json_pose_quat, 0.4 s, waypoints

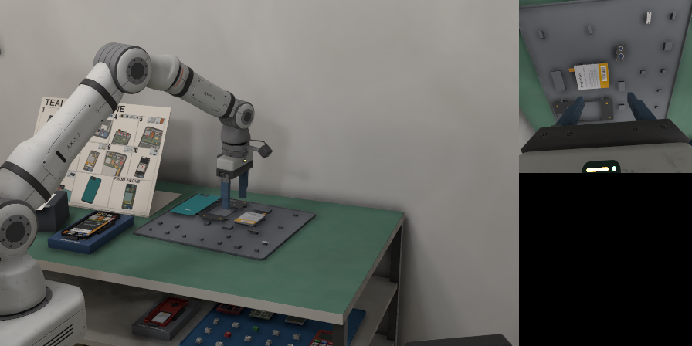R 675 -193 872, 0 5 -100, -100 4 1, 80. Base. Camera -952 -996 1539, 87 39 -31, 41 -91 -1
{"arm": {"position": [0.675, -0.193, 0.872], "rotation": [0.015, -0.693, 0.721, 0.018], "gripper": 0.080}, "base": [0.000, 0.000, 0.000]}

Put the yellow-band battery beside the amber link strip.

{"arm": {"position": [0.700, -0.224, 0.844], "rotation": [-0.001, -0.691, 0.723, 0.000]}}
